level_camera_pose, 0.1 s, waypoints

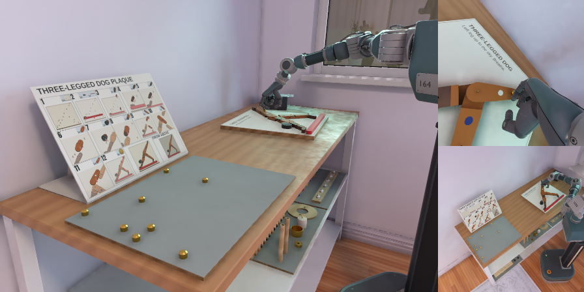R 261 322 1586, 17 98 -4, -96 18 22, 11, tips 17 28 107, 17 65 107, 6 43 74, -10 40 66, -21 39 60. Base. Camera 368, 0 31 95, 100 0 0
R565581646517598496404518522011t500500500i500500500m500500500r500500500l500500500 B500500500

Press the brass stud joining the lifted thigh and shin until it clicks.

R566583646517598496404518522012i500501501m500500499l499500499
